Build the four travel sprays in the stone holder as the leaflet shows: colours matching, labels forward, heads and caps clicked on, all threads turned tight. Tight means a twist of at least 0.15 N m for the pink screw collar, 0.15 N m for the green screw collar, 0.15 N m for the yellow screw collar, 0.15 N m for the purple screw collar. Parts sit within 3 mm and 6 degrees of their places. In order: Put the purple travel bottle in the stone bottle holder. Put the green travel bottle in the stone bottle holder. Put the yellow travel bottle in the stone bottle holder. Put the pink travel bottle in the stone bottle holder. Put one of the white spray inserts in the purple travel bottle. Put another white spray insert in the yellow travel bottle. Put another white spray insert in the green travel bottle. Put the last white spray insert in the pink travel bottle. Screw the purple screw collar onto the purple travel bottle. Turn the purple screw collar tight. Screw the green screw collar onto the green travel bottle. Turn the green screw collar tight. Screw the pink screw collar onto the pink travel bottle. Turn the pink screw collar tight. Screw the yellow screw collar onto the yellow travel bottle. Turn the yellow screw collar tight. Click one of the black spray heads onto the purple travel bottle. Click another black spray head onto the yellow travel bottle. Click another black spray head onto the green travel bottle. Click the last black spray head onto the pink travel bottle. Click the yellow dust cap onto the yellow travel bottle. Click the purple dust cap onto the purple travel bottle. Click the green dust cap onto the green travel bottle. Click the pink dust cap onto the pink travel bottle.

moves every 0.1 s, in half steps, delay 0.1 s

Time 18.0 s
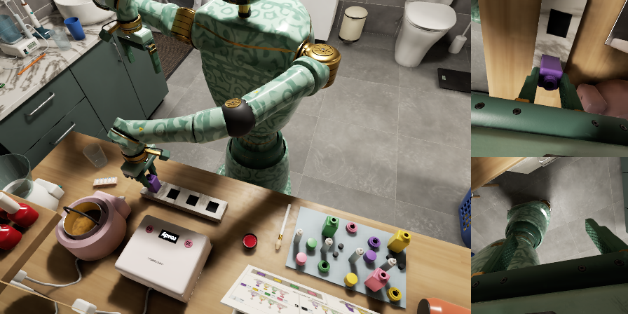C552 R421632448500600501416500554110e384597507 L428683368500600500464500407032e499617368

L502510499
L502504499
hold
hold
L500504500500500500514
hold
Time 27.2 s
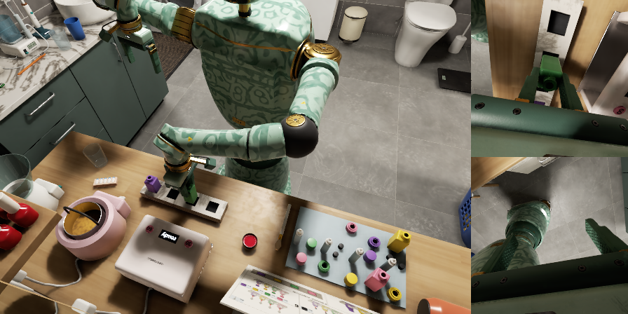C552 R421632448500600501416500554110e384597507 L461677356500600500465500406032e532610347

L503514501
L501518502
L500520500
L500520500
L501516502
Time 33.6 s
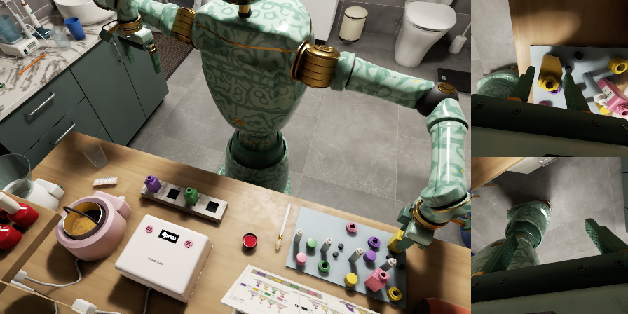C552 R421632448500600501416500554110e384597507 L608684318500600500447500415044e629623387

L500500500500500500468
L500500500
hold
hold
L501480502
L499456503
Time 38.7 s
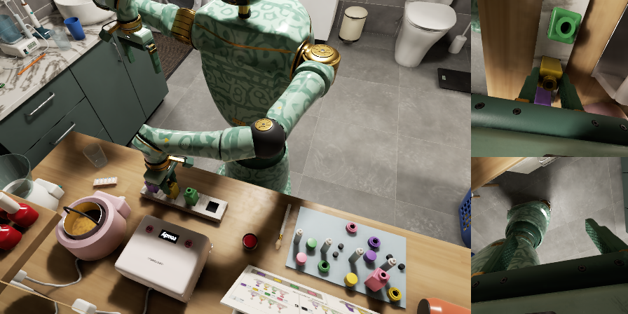C552 R421632448500600501416500554110e384597507 L445684362500600500466500406032e516619354

L501506502
hold
hold
L501506502500500500514
hold
L500504500
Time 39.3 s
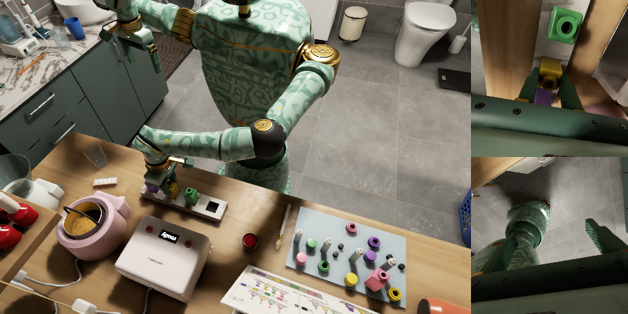C552 R421632448500600501416500554110e384597507 L445684362500600500466500406039e516619354

hold
L503486501
L503470501
L500452500
L500436500
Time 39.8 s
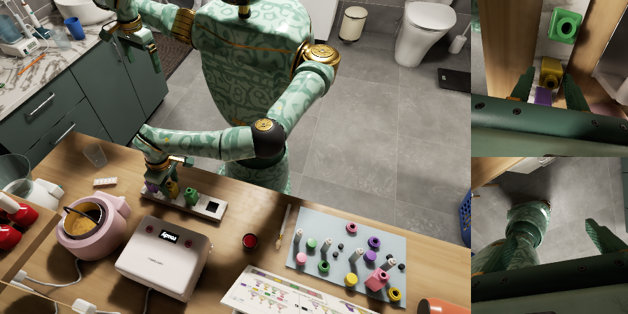C552 R421632448500600501416500554110e384597507 L445681362500600500465500406046e516616354

L509442497500498500500
L526466489500496500500
L549488478502492499500
L574498464502490499500
L596500454500486500500
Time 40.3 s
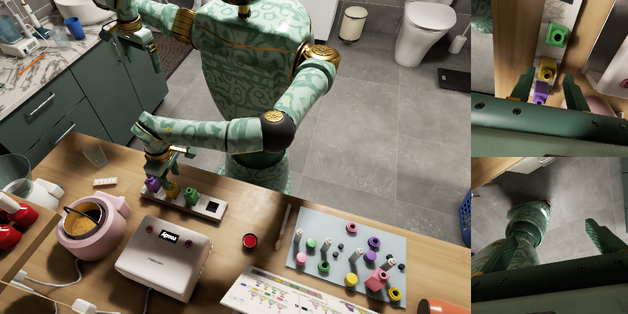C552 R421632448500600501416500554110e384597507 L450671359500600500469500405046e522611351

L611500447500482500500
L618500444500478500500
L620500444501476497500
L620500444501472497500
L620500444501468497500
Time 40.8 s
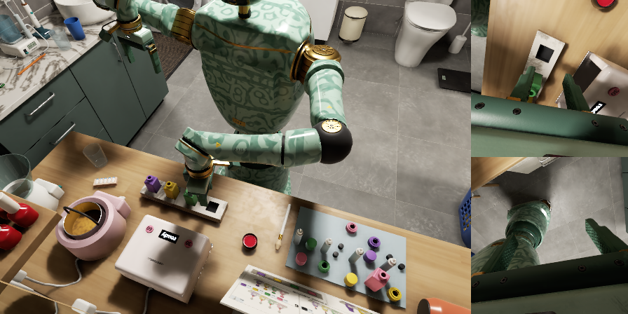C552 R421632448500600501416500554110e384597507 L482671344499600500488500401046e558610342

L620500444499464498500
L622500443499462498500
L622500443502462499500
L622500443502462499500
L620500444499462498500
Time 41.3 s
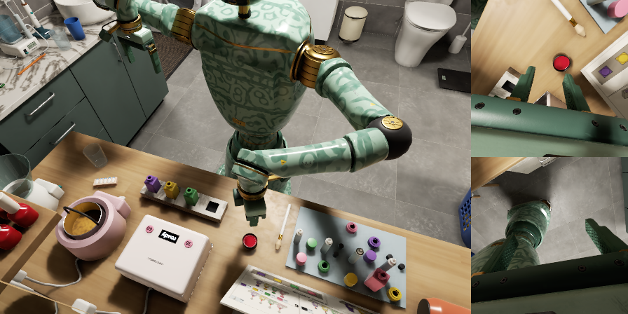C552 R421632448500600501416500554110e384597507 L511671330499600500518500402046e582611345

L620500444499462498500
L619500442499464498500
L620500444499466498500e558500536
L620500444499468498500e548502533
L620498444499470498500
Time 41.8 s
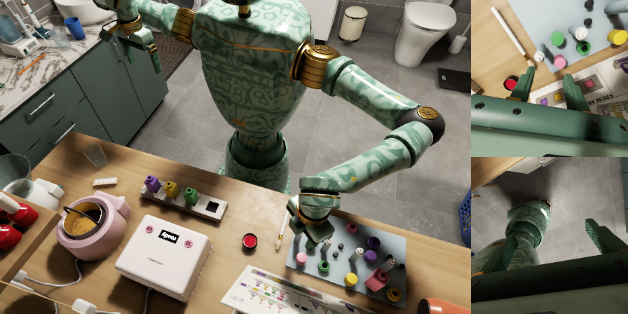C552 R421632448500600501416500554110e384597507 L546671313499600500553500415046e605613357

L620500444499474498500
L620500444500478500500
L611500449500482500500
L599500456499486498500
L575500466499490498500
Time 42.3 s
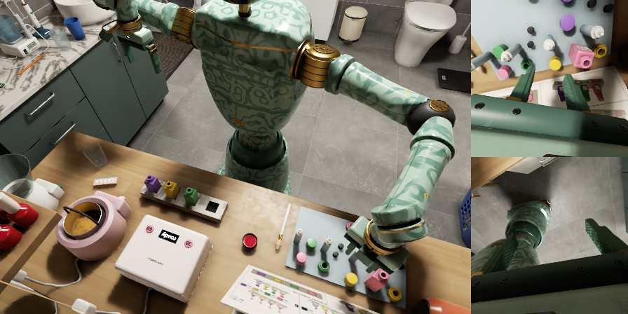C552 R422632448500600501416500554110e384597507 L576671298499600501569501428046e611615362

L549502478499492498500
L527502486
hold
L502500499
hold
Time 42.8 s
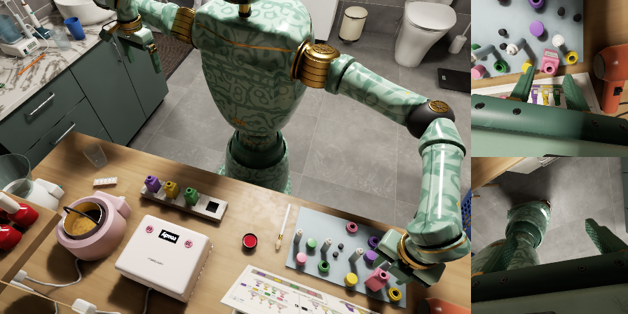C552 R421632448500600501416500554110e384597507 L586672294500600500572501431046e611615361

hold
L500510500
L500522500
L500540500
L500552500
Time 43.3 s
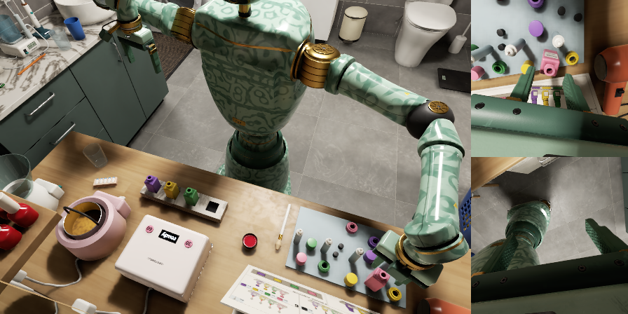C552 R421632448500600501416500554110e384597507 L586675293500600500573500431046e610616361

L501546502
L501530502
L501514502
hold
hold
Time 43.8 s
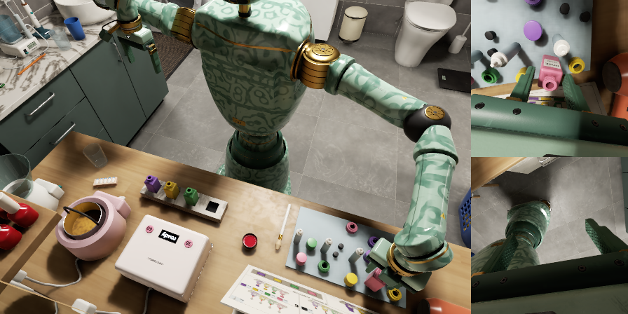C552 R421632448500600501416500554110e384597507 L586684294500600500572500431046e610618361

L500498500500500500460
L500498500500500500460
L500498500500500500468
hold
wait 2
L500480500
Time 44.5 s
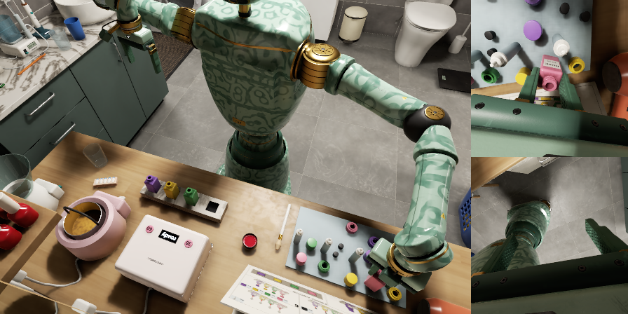C552 R421632448500600501416500554110e384597507 L586684294500600500572500431032e610618361

L500458500
L499430503
L495408504
L483404511500498500500e503476501
L466416519e499474498
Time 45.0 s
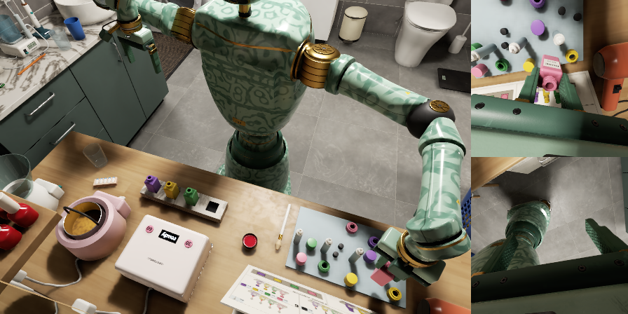C552 R421632448500600501416499554110e384597507 L584665294500600500573500432032e611614362

L439446531502496499500
L415476542502494499500
L397492550500492500500
L384498557500490500500
L381500558501488502500
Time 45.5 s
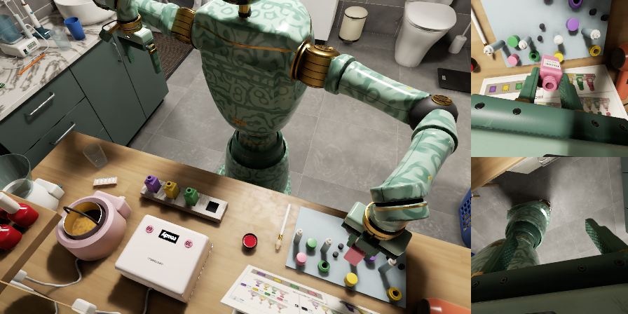C552 R421632448500600501416499554110e384597507 L561658306501600499577499436032e609611360

L379500559503486501500
L380500561503484501500
L380500561501484502500e445474467
L381500560501482502500
L381498560501482502500
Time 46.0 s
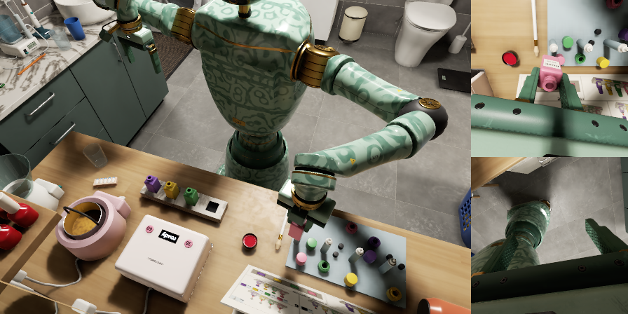C552 R421632448500600501416499554110e384597507 L529658321501600500586499449032e595605351

L380500561501482502500
L380500561501484502500
L380500561501486502500
L381502560501488502500
L385516559501490502500
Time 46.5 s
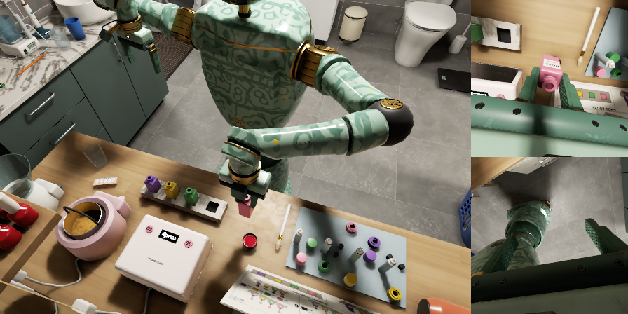C552 R421632448500600501416499554110e384597507 L501658336501600500592499460032e575599345

L393534556499492503500
L414558544499494503500
L438574533501496502500
L464564519
L484544510
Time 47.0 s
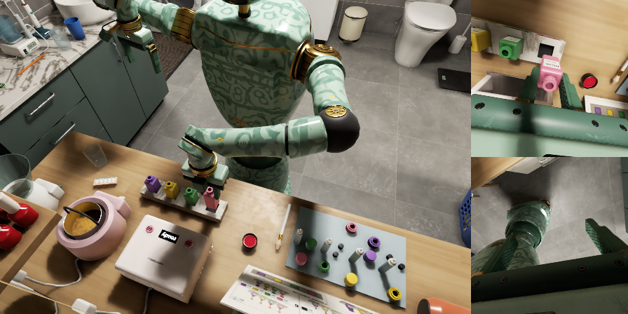C552 R421632448500600501416499554110e384597507 L478672347501600500594499466032e548604343

L495522504
hold
hold
hold
L502506506
L504510511
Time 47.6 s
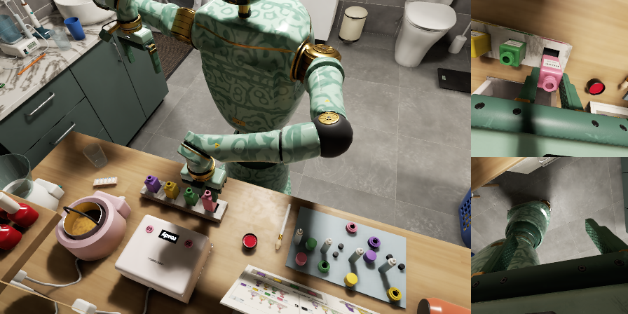C552 R421632448500600501416500554110e384597507 L477675348500600500594500466032e547606343

L504514511
L503516508
L501516504
L500514500
L500516500
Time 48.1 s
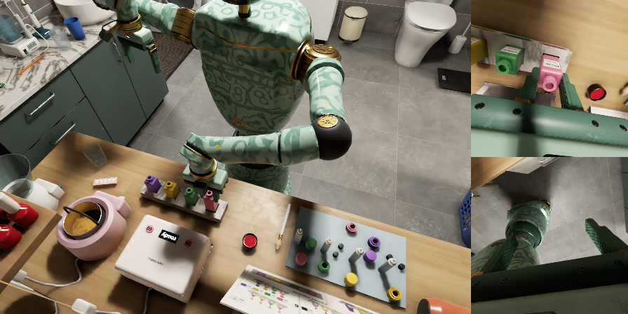C552 R421632448500600501416500554110e384597507 L478679350500600500594500466032e547607343

L501520502
L501520502
L500516500
L500510500
hold
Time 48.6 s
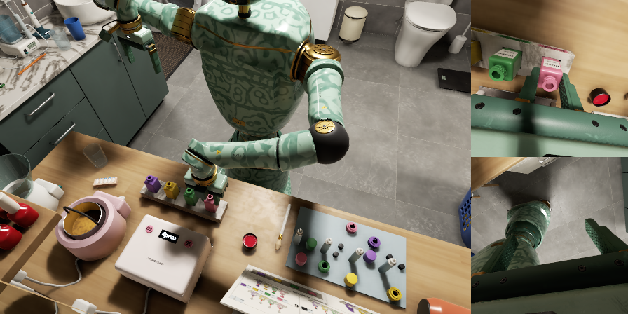C552 R421632448500600501416500554110e384597507 L477684350500600500594500466032e547611343

L501504502
hold
hold
L501504502500500500514
hold
hold
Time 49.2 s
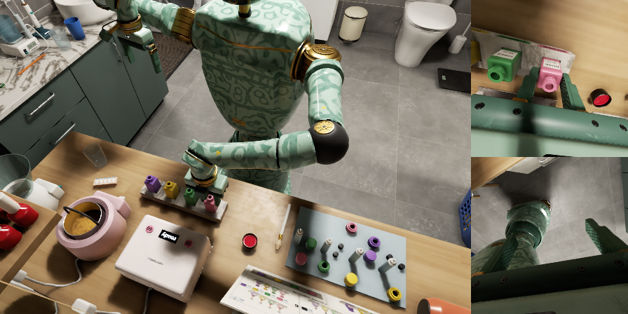C552 R421632448500600501416500554110e384597507 L477685350500600500594500466046e547611343

hold
L500488500
L500470500
L502452499
L503436501
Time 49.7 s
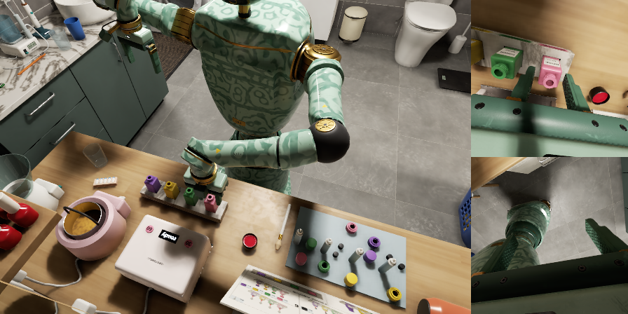C552 R421632448500600501416500554110e384597507 L477680350500600500594500466046e547608343

L510444498
L524468491
L548490480
L574498469
L596498461500500500480
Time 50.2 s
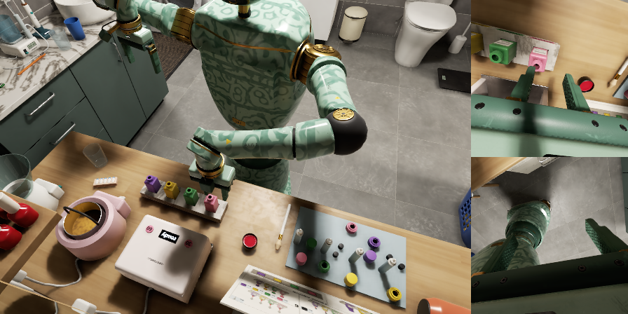C552 R421632448500600501416500554110e384597507 L485672347500600500594500466046e554603343

L612498457
L620500454
L621502452
L621500452
L623500451
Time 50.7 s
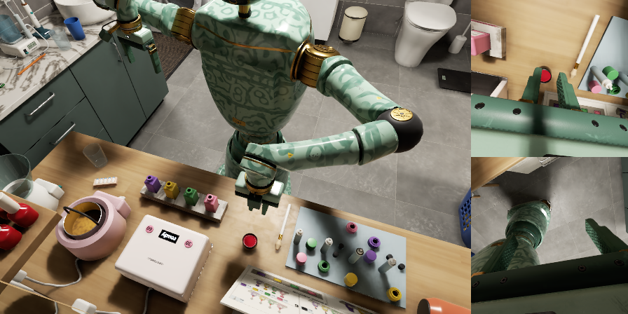C552 R421632448500600501416500554110e384597507 L518672333499600500594501466026e589608348

L623500451
L623500451
L621500452
L621500452
L623500451
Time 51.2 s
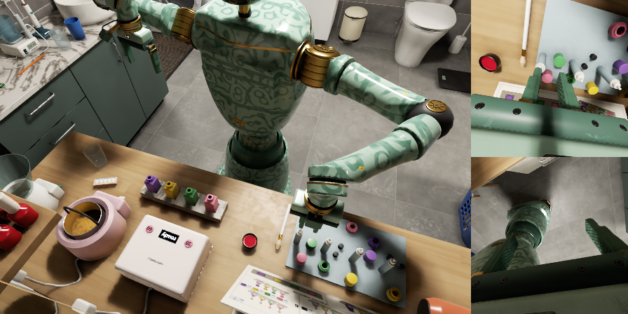C552 R421632448500600501416500554110e384597507 L547672321499600500594501465026e607612359

L623500451
L623498451
L623500451501500497500
L613500455
L599500462
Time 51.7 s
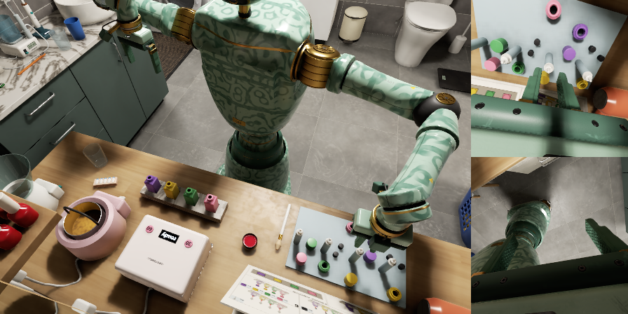C552 R421632448500600501416500554110e384597507 L580672308499600501594501465026e618616369

L575500471
L548500480
L526502489
L511500496
hold
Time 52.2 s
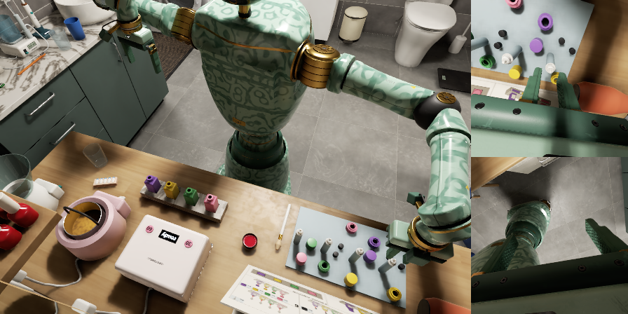C552 R421632448500600501416500554110e384597507 L594672302500600500594501465026e619617370

hold
L500500500
L499504498
L499508498
L500516500
L500526500
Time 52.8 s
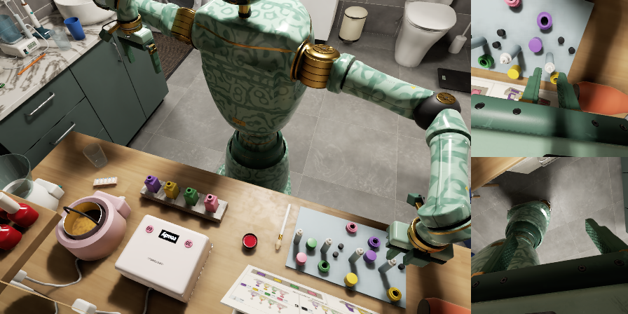C552 R421632448500600501416500554110e384597507 L594673302500600500594500465026e619617370

L500528500
L501522502
L501512502
hold
L500500500
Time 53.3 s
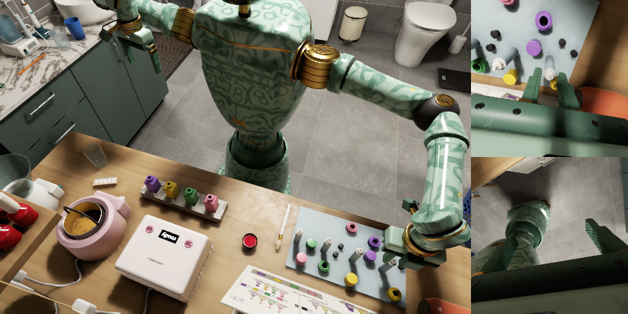C552 R421632448500600501416500554110e384597507 L594679302500600500594500466026e618617370

L500500500500500500474
hold
hold
hold
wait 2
L500480500
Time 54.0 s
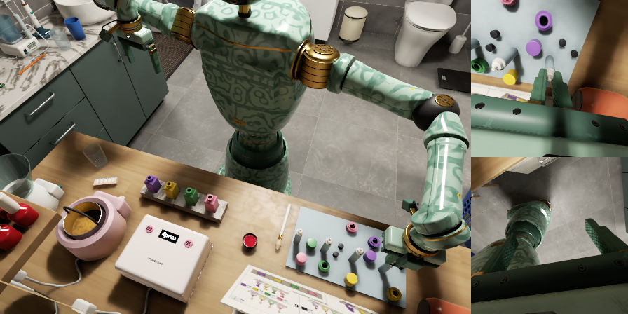C552 R421632448500600501416500554110e384597507 L594679302500600500594500466011e618617369

L500456500
L501426502
L499406503
L497412503
L491432503
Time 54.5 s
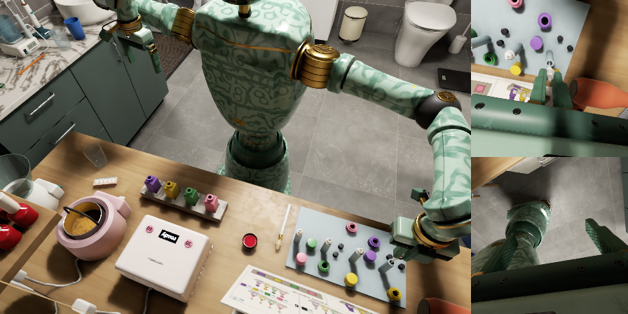C552 R421632448500600501416499554110e384597507 L594665302500600500594500466011e619616370

L472462510
L447486519
L420498531500500500500
L397500539
L382498545
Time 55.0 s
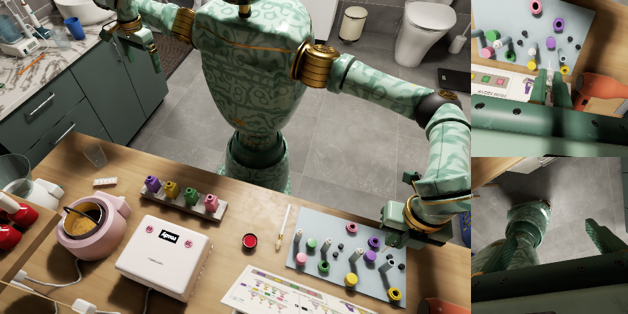C552 R421632448500600501416499554110e384597507 L581656307501600500594499466011e617614367

L375498550
L374500550501500502500e465482464
L374500550
L375498548
L374500550
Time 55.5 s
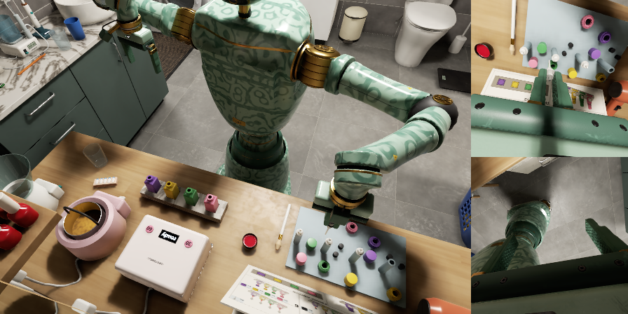C552 R421632448500600501416499554110e384597507 L551656319501600500594499466011e609611360

L374500550
L374500550
L374498550
L374498550
L374500550
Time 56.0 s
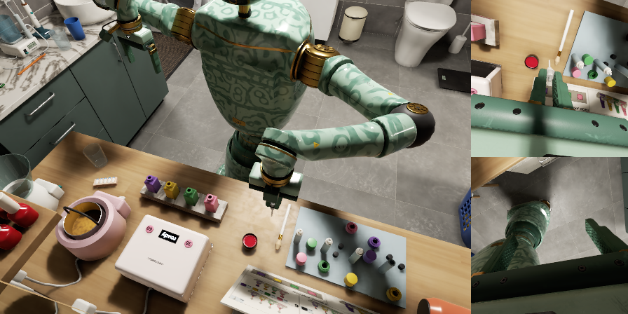C552 R421632448500600501416499554110e384597507 L514656334501600500594499466011e581604346

L374500550
L374498550
L374498550
L374500550
L374500550
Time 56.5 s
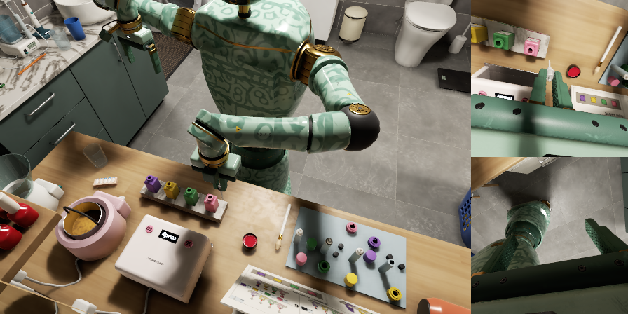C552 R421632448500600501416499554110e384597507 L481656347502600501594499466011e549600344

L374498550
L374498550
L374500550
L377500549
L390500544
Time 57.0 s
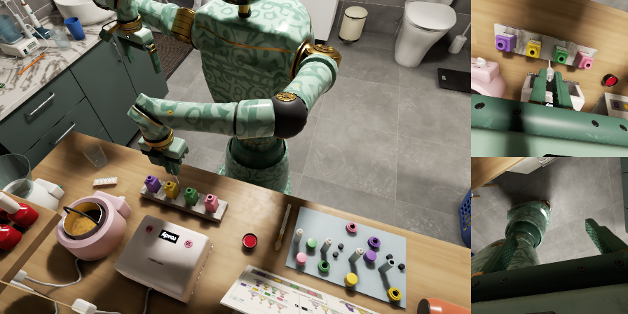C552 R421632448500600501416499554110e384597507 L450656359502600501594499466011e522599353

L407500536
L435508526
L459518517
L481514507
L494504500499500503500
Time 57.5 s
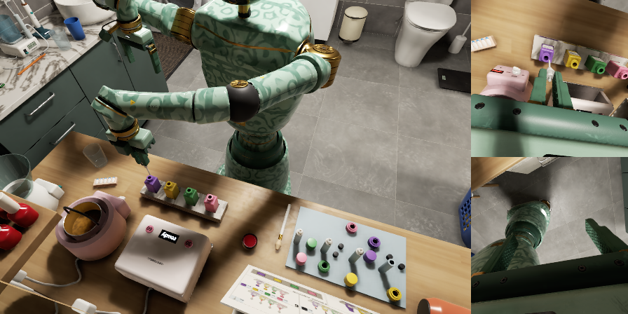C552 R421632448500600501416499554110e384597507 L429658368501600500594499466011e500604369

hold
hold
L500508500
L500516500
L502526499
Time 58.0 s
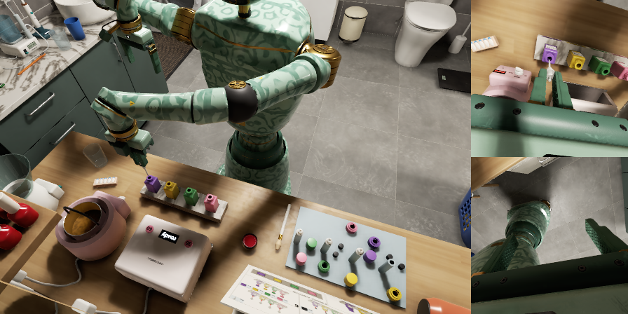C552 R421632448500600501416500554110e384597507 L428659368500600500594500466011e501604368

L502532499
L500540500
L500544500
L500538500
L501530502
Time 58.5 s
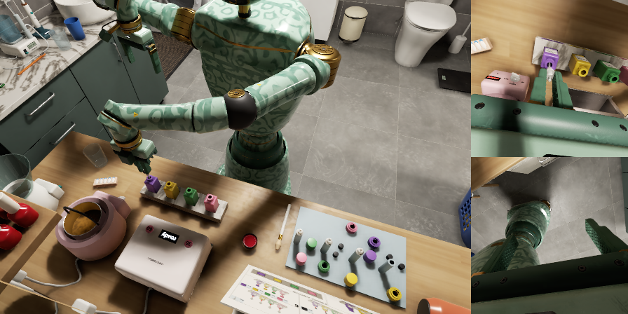C552 R421632448500600501416500554110e384597507 L428670367500600500594500466011e500611368

L503524501
L503522501
L500516500
L500512500
hold
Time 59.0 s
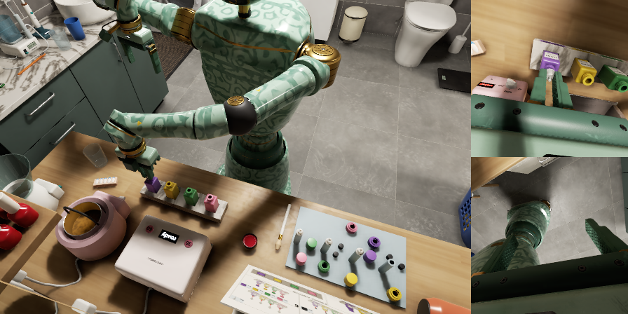C552 R421632448500600501416500554110e384597507 L428676367500600500594500466011e500614367

hold
hold
L500502500500500500515
hold
hold
hold
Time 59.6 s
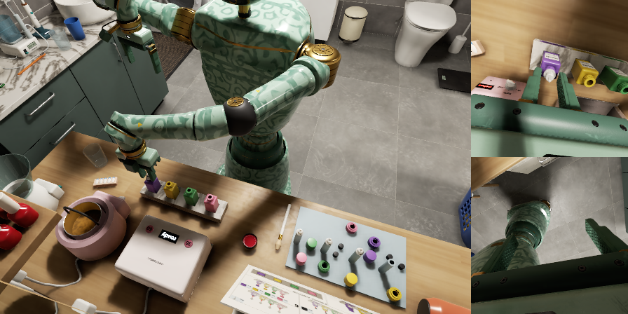C552 R421632448500600501416500554110e384597507 L428677367500600500594500466026e500614367

L503488501
L501470502
L500462500
L502468499
L513480495
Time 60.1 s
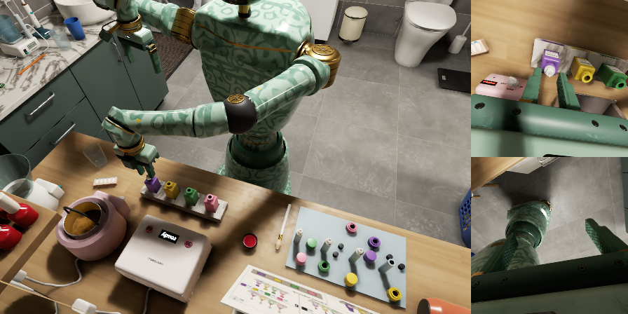C552 R421632448500600501416500554110e384597507 L428672367500600500594500466026e500612367

L530490489
L554496478
L582498468
L603500461
L617500453
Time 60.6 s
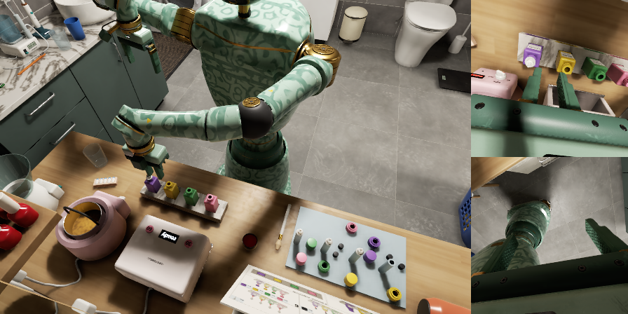C552 R421632448500600501416500554110e384597507 L439669363500600500594500466026e511608358

L623498451
L625498450
L625500452
L625502452
L626500450
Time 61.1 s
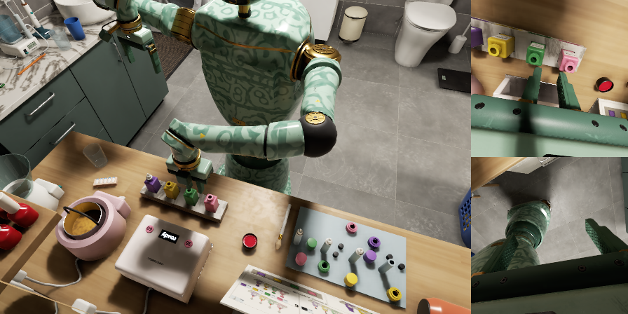C552 R421632448500600501416500554110e384597507 L475669349499600500594501466026e550607343

L626500450
L625500452
L625500452
L627500452
L627500452
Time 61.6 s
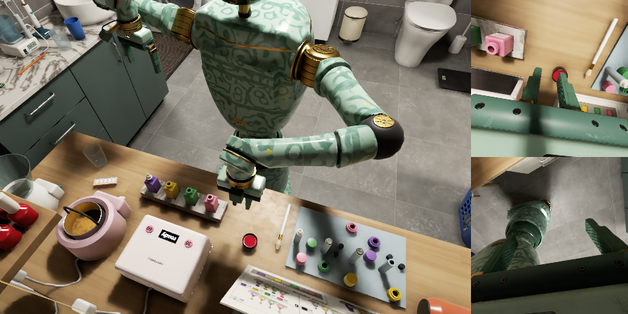C552 R421632448500600501416500554110e384597507 L508669336499600500594501466026e583609346

L625500452
L626500450
L626500450
L625500452
L627500452
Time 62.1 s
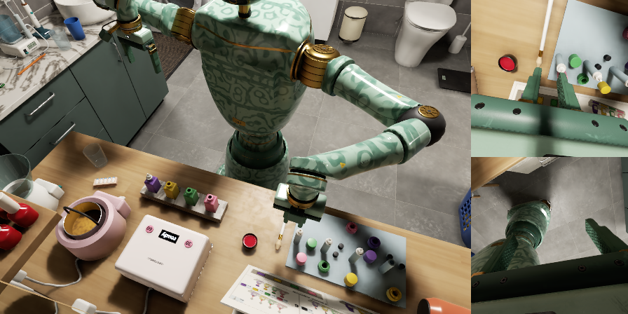C552 R421632448500600501416500554110e384597507 L538669324499600500594501466026e603613356

L627500452
L618500455
L603502461
L580506469
L555514480
